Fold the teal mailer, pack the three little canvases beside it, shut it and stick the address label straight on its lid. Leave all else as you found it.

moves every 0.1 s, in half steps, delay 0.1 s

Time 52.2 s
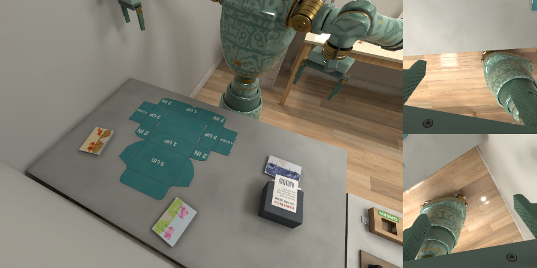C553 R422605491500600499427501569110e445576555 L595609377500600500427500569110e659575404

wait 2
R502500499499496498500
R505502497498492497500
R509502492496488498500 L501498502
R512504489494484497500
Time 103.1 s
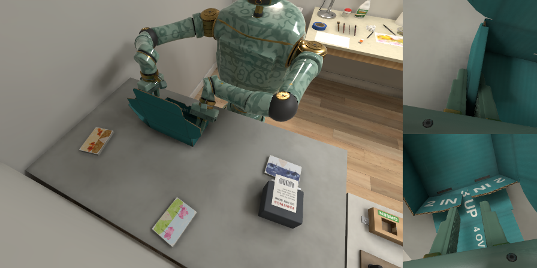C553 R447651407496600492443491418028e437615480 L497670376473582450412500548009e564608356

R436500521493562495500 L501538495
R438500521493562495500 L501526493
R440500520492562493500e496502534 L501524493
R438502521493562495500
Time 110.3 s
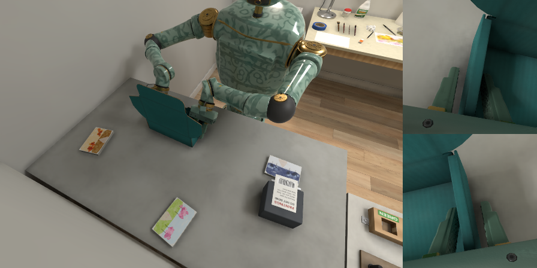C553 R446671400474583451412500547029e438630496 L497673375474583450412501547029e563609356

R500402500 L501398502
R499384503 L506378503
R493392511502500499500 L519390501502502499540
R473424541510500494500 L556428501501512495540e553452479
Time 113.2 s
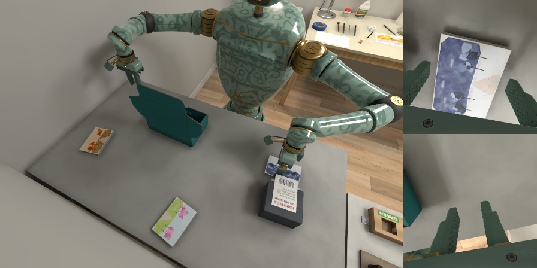C553 R424644429500600500412500547029e434605499 L578673338499600497546504589100e649611356

L500522500
L500508500500500500483
L500504500502500499500
L498504497504500500500
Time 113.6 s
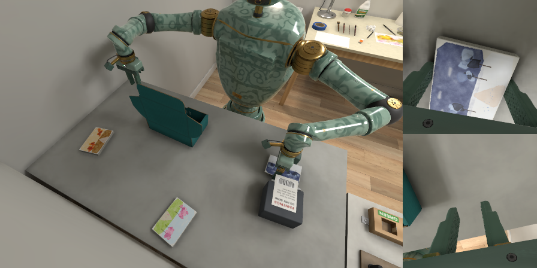C553 R425644429500600500412500547029e434605499 L578677338499600497546503589089e648612356

L499504498504500500500
L500504500502500499493
L500504500502500499504
hold
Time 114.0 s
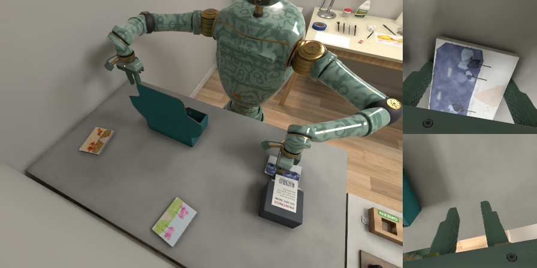C553 R424644429500600500412500547029e434606499 L577677337499600499546501589089e648613355

hold
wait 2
L501454502
L501406502
L501382502
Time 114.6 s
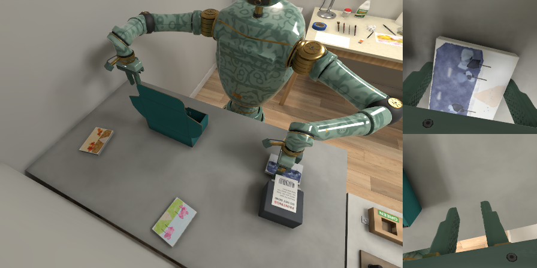C553 R424644429500600500412500547029e434606499 L577670337499600500546501589089e648612355

L496384505
L474404519
L447428537
L424460553e432478465
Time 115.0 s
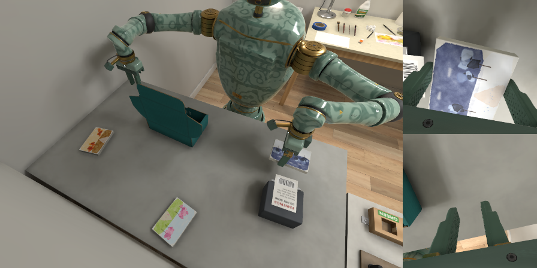C553 R425644429500600500412500547029e434605499 L574648340500600500545501589089e646606354

L411490562500502500500e417484464
L404504566e409490466
L404506566
L407504567
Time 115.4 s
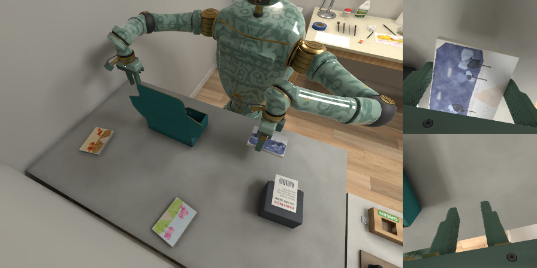C553 R424644429500600500412500547029e434605499 L554646354501600499546500589089e628602346

L404504566
L406504565
L404506566501502502500
L403506564
